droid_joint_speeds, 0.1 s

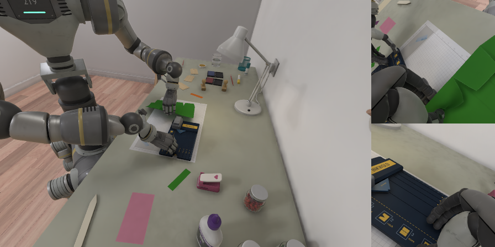R joints 60 -5 -97 74 -137 36 -136, 396 275 26, -27 21 -94, 59 81 1, 31, tips 13 18 105, 18 61 105, 3 61 105, -10 61 102, -23 63 92. L joints -43 20 38 125 65 -73 -63, 194 372 40, -14 10 -99, -73 66 17, 5, tips 13 -33 102, 17 -49 104, 4 -53 105, -11 -51 103, -23 -52 92. Torso joints 257. Camera 836 83 545, -65 41 -64, 49 87 5

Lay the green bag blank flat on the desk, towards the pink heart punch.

[0.00, 0.00, 0.00, 0.00, 0.00, 0.00, 0.00, 0.63, 0.000, 0.000, 0.000, 0.000, 0.000, 0.000, 0.000, 0.000, 0.000, 0.000, 0.000, 0.000, 0.000, 0.000, 0.000, 0.03, 0.18, -0.19, 0.28, -0.62, -0.26, 0.50, 1.00, 0.001, -0.018, -0.008, 0.001, 0.010, -0.001, 0.000, 0.017, -0.009, -0.001, 0.019, 0.004, -0.001, 0.017, 0.000, 0.000]
